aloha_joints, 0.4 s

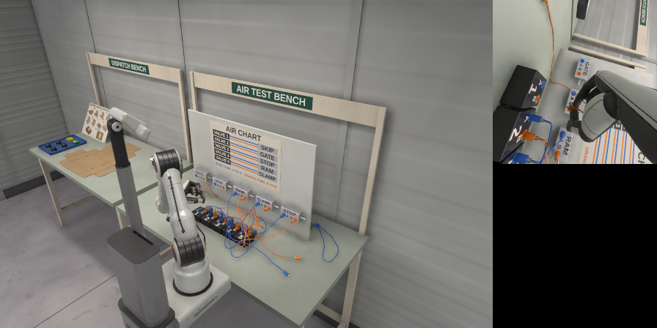R joints -66 26 124 87 -74 -78, 507 395 995, 82 -45 -36, 52 85 12, 0, tips 25 52 154, 27 79 156, 9 65 89, -14 61 79, -31 59 72. Torso joints 547. Base. Camera -580 -872 2063, 67 58 -46, 65 -76 -2
[-1.150, 0.460, 2.172, 1.522, -1.299, -1.358, 0.00, 0.025, 0.052, 0.154, 0.027, 0.079, 0.156, 0.009, 0.065, 0.089, -0.014, 0.061, 0.079, -0.031, 0.059, 0.072, 0.547, 0.000, 0.000, 0.000]

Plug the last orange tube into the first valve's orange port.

[-1.153, 0.475, 2.165, 1.528, -1.311, -1.356, 0.00, 0.028, 0.062, 0.149, 0.027, 0.070, 0.152, 0.009, 0.065, 0.087, -0.014, 0.062, 0.078, -0.031, 0.060, 0.071, 0.547, 0.000, 0.000, 0.000]
